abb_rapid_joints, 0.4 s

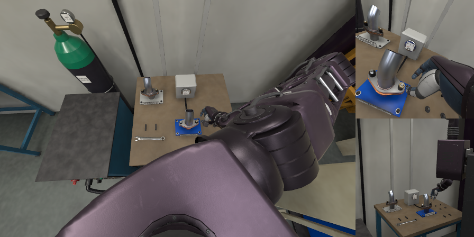R joints 30 81 -104 129 -30 -58 149, 268 -284 125, 18 29 -94, 84 -54 0, 12, tips 12 22 104, 13 56 106, 6 37 62, -8 34 55, -18 33 49. Torso joints 897. Base. Head -32 66. Camera 100 -35 734, 35 -21 -91, -53 -85 0
MoveAbsJ [30.0,81.4,-104.3,129.0,-29.7,-57.9,148.9], vmax, fine, tool0;
g_MoveTo 11.6;
Set_thumb [11.9,22.1,104.3];
Set_index [12.7,56.0,105.6];
Set_middle [5.7,36.7,61.6];
Set_ring [-8.4,33.7,55.4];
Set_little [-18.2,33.2,49.1];
Set_torso [896.5];
Set_base [0.0,0.0,0.0];
Set_head [-32.1,65.9];

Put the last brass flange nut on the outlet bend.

MoveAbsJ [30.2,83.8,-104.3,128.9,-32.1,-53.4,148.0], vmax, fine, tool0;
g_MoveTo 12.0;
Set_thumb [12.1,22.2,104.3];
Set_index [12.6,55.8,105.6];
Set_middle [5.6,36.7,61.2];
Set_ring [-8.4,33.7,55.5];
Set_little [-17.9,33.2,50.3];
Set_head [-32.0,65.9];
